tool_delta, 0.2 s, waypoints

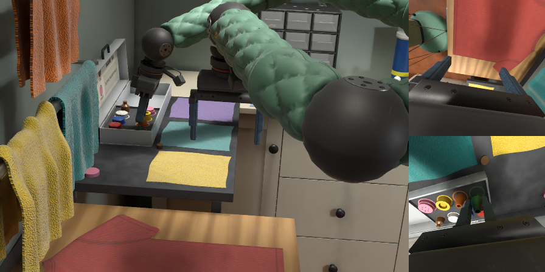R -150 626 1735, -21 98 2, -10 0 -99, 24. L 59 456 1171, 0 100 0, -99 0 10, 110. Base. Camera 708, 2 37 93, 100 -4 0

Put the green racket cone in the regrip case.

R500500503500500500498 L500500500 B500500500
